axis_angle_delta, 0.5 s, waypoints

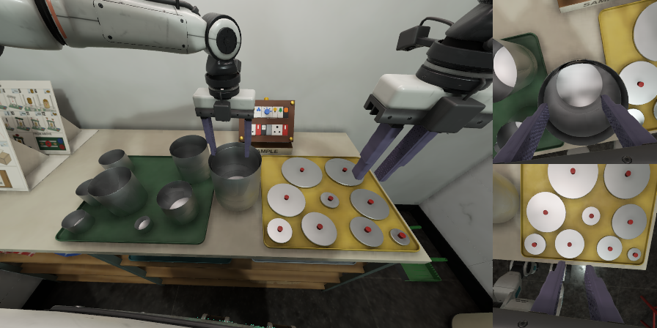R 380 -210 268, 0 0 -100, 0 -100 0, 32. L 495 88 196, 0 0 -100, 1 -100 0, 84. Base. Head 6 46. Camera 150 8 506, 69 7 -72, 10 -100 0

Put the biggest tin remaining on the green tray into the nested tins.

right position: 0.0 0.0 0.0
left position: 6.2 13.2 -1.0; rotation: 0.75 0.61 -0.26 0.1
base: 0.0 0.0 0.0
head: 0.1 0.0
